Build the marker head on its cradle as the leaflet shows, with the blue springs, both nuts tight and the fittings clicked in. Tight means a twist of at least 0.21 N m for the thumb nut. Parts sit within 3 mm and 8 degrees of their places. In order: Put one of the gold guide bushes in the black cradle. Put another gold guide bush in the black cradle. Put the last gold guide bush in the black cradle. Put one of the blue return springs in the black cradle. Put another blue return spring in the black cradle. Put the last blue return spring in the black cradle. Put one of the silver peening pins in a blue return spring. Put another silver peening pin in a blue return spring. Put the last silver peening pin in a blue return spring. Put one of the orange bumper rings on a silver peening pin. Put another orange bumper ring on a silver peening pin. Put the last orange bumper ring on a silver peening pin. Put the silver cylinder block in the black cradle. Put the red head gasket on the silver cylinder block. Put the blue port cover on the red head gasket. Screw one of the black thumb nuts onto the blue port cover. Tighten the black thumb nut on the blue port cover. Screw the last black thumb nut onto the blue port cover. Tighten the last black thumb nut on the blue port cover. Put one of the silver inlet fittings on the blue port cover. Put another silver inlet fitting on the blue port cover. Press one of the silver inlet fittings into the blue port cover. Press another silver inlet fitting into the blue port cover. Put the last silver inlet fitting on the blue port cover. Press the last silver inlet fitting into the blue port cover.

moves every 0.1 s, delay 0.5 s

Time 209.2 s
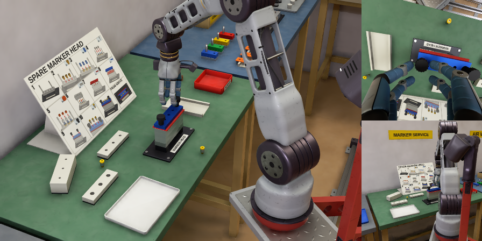C534 R492732631500600500501500400032t518476646i518524647m482523647r482477646e543620568

Rt500501500i500498500m500498500r500501500
R499500501500502500500t500504500i500495500m500495500r500504500
R499500502500504500500i500495500
R499500502500508500500t500504500i500499500r500504500
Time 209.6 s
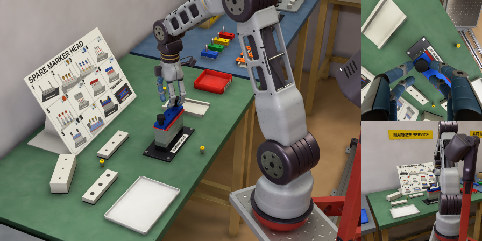C534 R493732629500600500544500410032t518476646i518524647m482523647r482477646e543620567

R499500502500514500500t500501499i500495498m500496498r500503499
R499500505500531500500t500506498i500487496m500489496r500510497
R499500508501549500500t500512495i500479492m500482492r500517493
R500500509501559500500t500515494i500476490m500480491r500519491
R502500509501562500500t500513495i500478491m500488495r500512495
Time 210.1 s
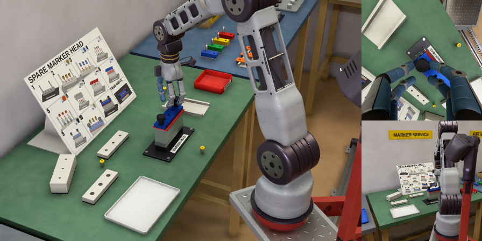C534 R493732630500600500541500409026t518480646i518522647m482519647r482480646e543620567

R504500509500562500500t500513496i500479492m500493498r500507498
R506500508500561500500t500512497i500481494m500495499r500505499
R507500506500561499500t500510497i500484494m500497499r500504499
R508500504501562499500t500508497i500486496m500499500r500501500
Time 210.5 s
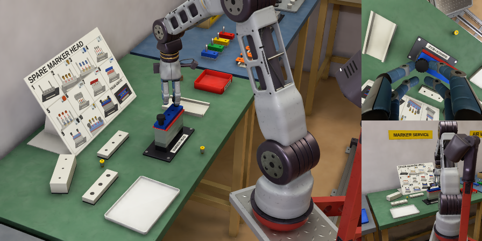C534 R492732632500600500490500400022t518482645i518519646m482506641r482492642e542621569

R508500502501562499500t500506498i500490497m500503501r500498501
R509500500501562500500t500505498i500493498m500505502r500496501
R509501498500561500500t500504499i500496499m500506502r500494502
R508500496500561500500t500504499i500497499m500505502r500494502
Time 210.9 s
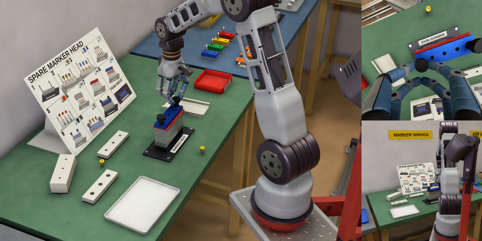C534 R495732635500600500417500444022t518481646i518519647m482505642r482493643e543621570

R507500494500562500500
R506501493501562500500t500505498i500495498m500501500r500499500
R504501492501562499500t501506498m500499499r500502499
R502500491500562499500t501507498i500494498m500498499r500503499
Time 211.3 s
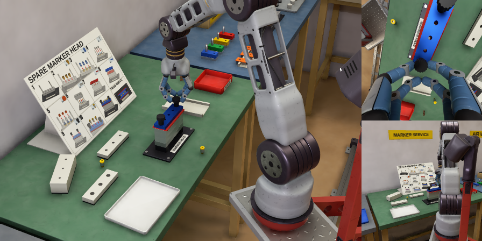C534 R498732636500600500404500529023t518480646i518519647m482508644r482490644e545620570

R499500490500562500500t501510497i500491497m500495498r500506498
R497500491501561500500t500511497i500489497m500494498r500506498
R495500492501561499500t500509497
R493501493501562499500t500507497i500491497m500499500r500501500
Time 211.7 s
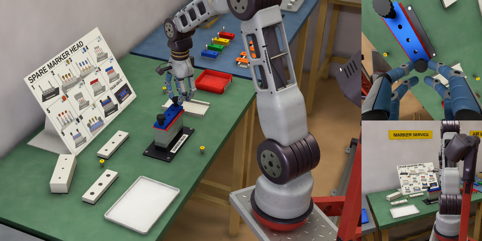C534 R501732633500600500461500592023t518479646i518518646m482512645r482486645e547619567

R492501494501562500500t501505498i500493498m500503501r500497501
R491500496501562500500t501504499i500495499m500505502r500495502
R490500498500561500500t501503499m500505502r500495502
R490501500500561500500t500504499m500503501r500497501
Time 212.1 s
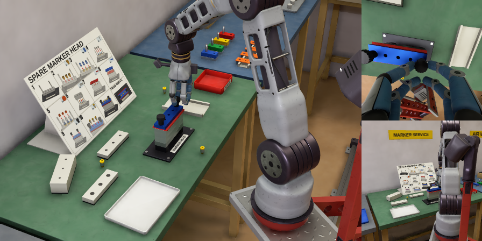C534 R501732629500600500545500589022t518480646i518519647m482507643r482491643e547618565

R490501502501562500500
R491501503501558499500
R494501503500537500500i500493498
R498500501500515500500
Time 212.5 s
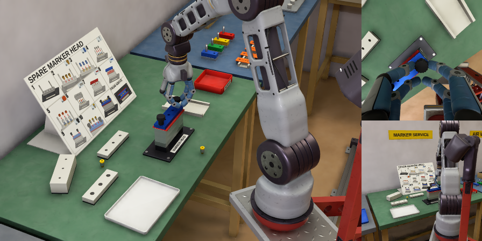C534 R498732627500600500598500521023t518481646i518520647m482510644r482488644e546618565

hold
hold
R500501500499497501500t500502499i500494498
R500501499499492501500t500501500i500498500
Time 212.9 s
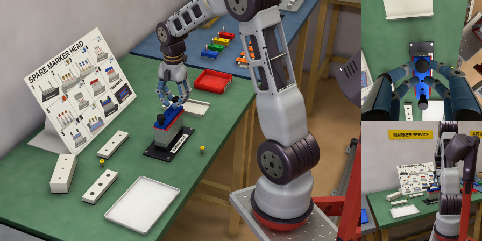C534 R494733628501600500582500442023t518481646i518521647m482512645r482486645e544619566

R503500498500473501500t500499500i500501500
R507500497500452501500m500501500r500499500
R509500498500440501500t500499500i500501500m500502500r500498500
R509500500500437500500t500499500m500502500r500498500
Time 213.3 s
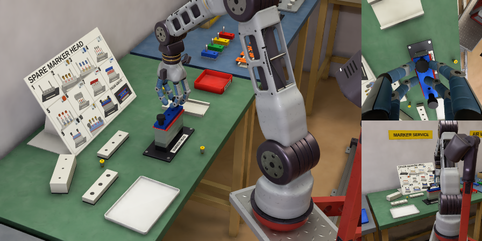C534 R494733628500600500578500438023t518481646i518521647m482512645r482486645e544619566

R509500502500437500500t500497500i500503500m500504500r500496500
R509501504500437501500
R508500506500437501500i500501500m500507501r500495501
R506500507500437500500i500500499m500507501r500495501
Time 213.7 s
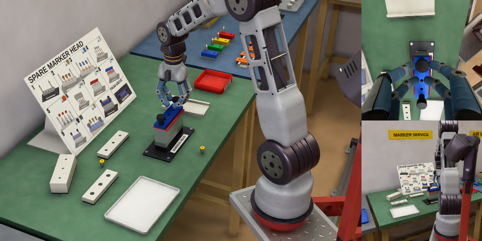C534 R496733627499600500598501481026t518480646i518522647m482512645r482486645e546618565

R504500509500438500500i500499499m500506501r500495501
R502500509499438500500m500504501
R500500509499437501500
R498500509500437501500
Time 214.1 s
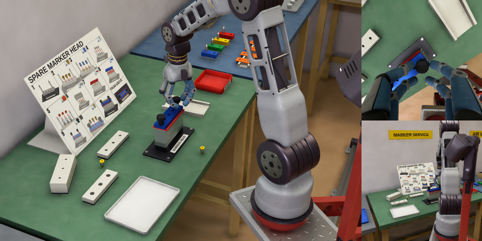C534 R500733628499600500576501565031t518477646i518525648m482516645r482482645e547618565

R496500509500437501500
R494500508500437500500
R493500506500438500500
R492500504500438501500
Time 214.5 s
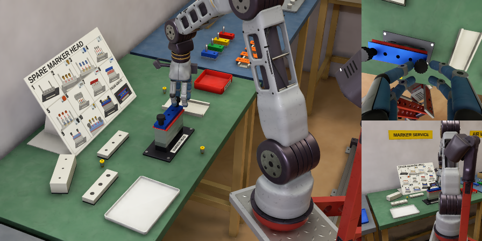C534 R501733632500600499497501600031t518477646i518524647m482523646r482477646e547619567

R491500502500437501500
R490500501500437501500
R490500498500437501500
R491501496500438500500
